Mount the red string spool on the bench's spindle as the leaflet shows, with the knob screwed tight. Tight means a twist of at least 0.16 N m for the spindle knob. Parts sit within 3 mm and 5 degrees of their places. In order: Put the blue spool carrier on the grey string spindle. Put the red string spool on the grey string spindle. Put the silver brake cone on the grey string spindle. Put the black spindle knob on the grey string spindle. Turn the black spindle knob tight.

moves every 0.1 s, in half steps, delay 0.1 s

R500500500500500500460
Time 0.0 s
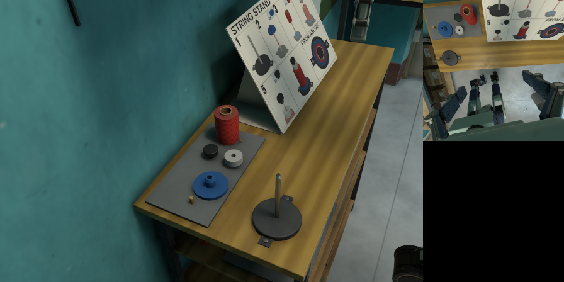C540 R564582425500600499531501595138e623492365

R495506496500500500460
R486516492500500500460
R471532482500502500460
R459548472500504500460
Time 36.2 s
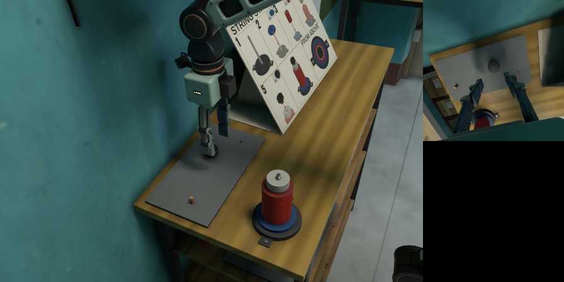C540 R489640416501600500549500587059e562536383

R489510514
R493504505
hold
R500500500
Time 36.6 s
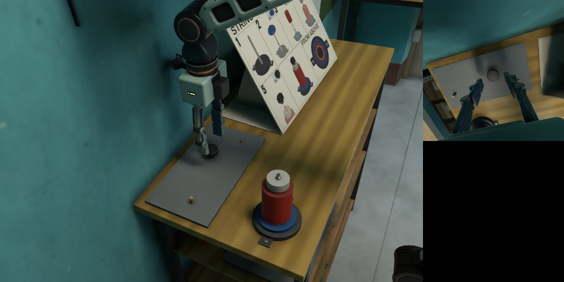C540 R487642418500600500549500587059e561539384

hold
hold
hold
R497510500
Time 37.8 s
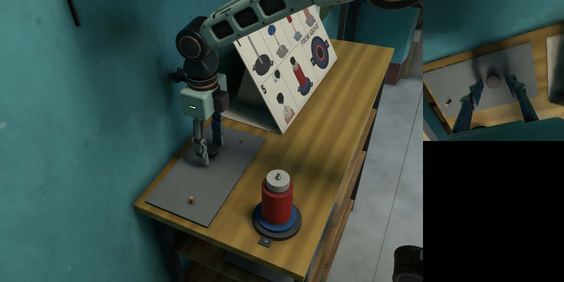C540 R487650419500600500549500587059e559543385

hold
hold
hold
hold
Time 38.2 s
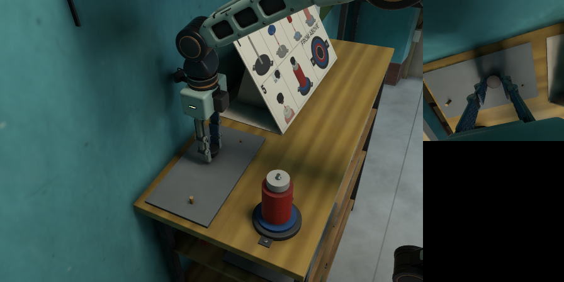C540 R487650419500600500549500587036e559543385

hold
R500498500500500500492
R500490500
R500480500
R500472500
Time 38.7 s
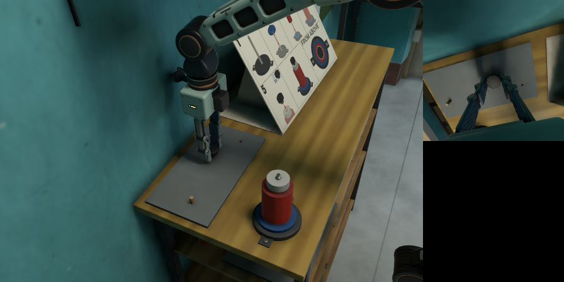C540 R487649419500600500549500587036e560542385

R500470500
R500476500
R500484500
hold
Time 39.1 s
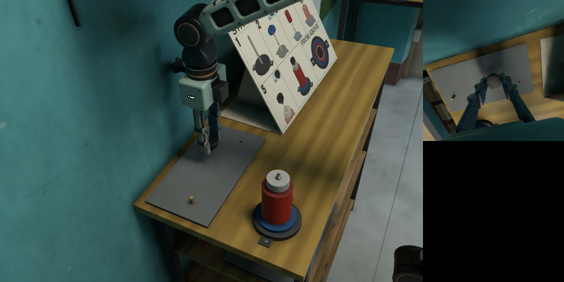C540 R487644419500600500549500587036e561539385

hold
hold
R506492489
R516484477
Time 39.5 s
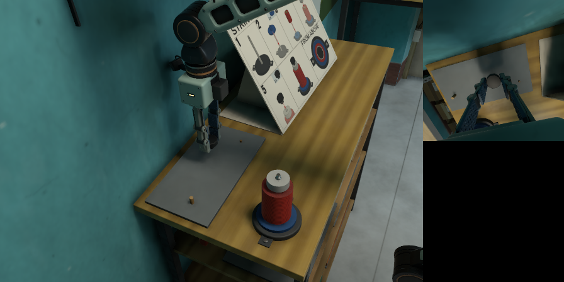C540 R487643418500600500549500587036e561538384

R528472461
R540462447
R548452434
R553448427
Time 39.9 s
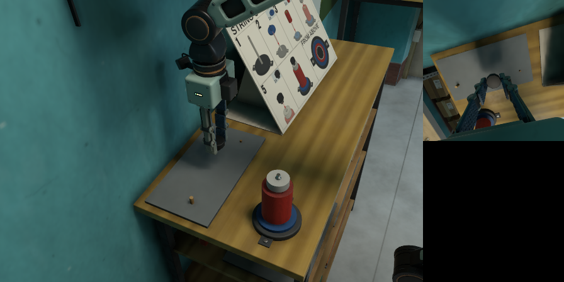C540 R493636409499600501549500587036e568524377

R556448424
R556448424
R556448424
R556450424
